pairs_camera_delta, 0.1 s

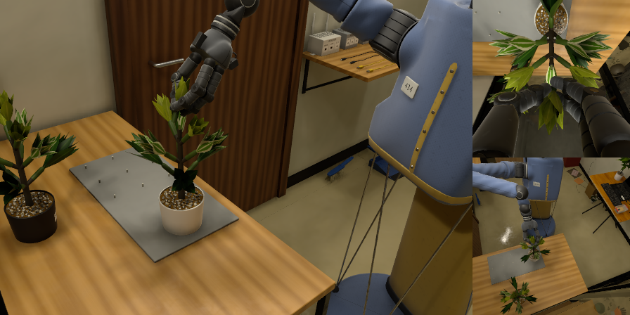R -123 -118 991, -52 86 4, 61 40 -68, 0, tips 0 -11 176, 15 7 177, -15 12 178. Base. Camera 772, 4 -85 -53

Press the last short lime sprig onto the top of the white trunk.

position x=+0 y=-2 z=-1 rotation rx=+5.5 ry=+1.1 rz=-3.2 thumb thumb_x=+0 thumb_y=+3 thumb_z=-1 index index_x=+0 index_y=+0 index_z=+0 middle middle_x=+0 middle_y=-4 middle_z=-1 | base forward=+0 left=+0 turn_left=+0.0
